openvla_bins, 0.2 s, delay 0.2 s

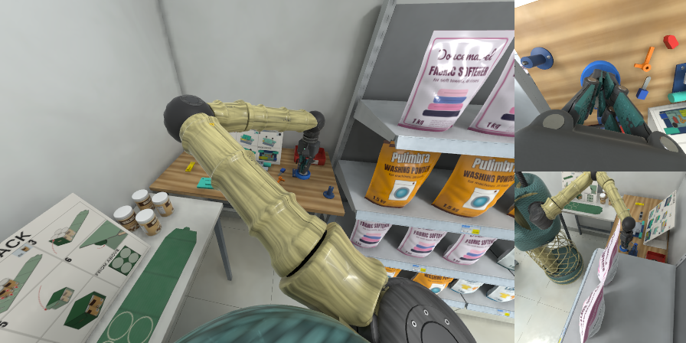R 227 -16 831, 0 79 61, -77 -39 51, 7. Base. Head -30 38. Camera 600, 0 -79 -62

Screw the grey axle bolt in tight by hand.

128 128 128 128 128 128 0 128 128 128 128 128
